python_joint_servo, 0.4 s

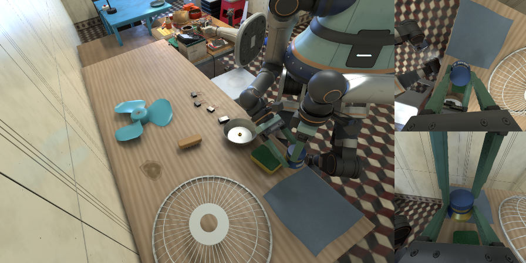R joints -17 -1 15 121 60 -73 117, 391 -149 89, 59 67 -45, 75 -66 0, 58. L joints 67 -18 -74 63 -120 99 146, 393 -146 133, -1 0 -100, 95 -32 0, 50. Torso joints 235. Camera 790 -279 647, -61 -26 -75, -27 96 -11
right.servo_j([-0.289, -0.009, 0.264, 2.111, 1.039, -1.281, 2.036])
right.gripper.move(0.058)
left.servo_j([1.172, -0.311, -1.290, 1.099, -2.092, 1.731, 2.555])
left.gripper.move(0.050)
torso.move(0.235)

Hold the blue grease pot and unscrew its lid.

right.servo_j([-0.291, -0.011, 0.268, 2.111, 1.038, -1.278, 2.037])
right.gripper.move(0.048)
left.servo_j([1.227, -0.306, -1.302, 1.115, -2.030, 1.740, 2.577])
left.gripper.move(0.040)
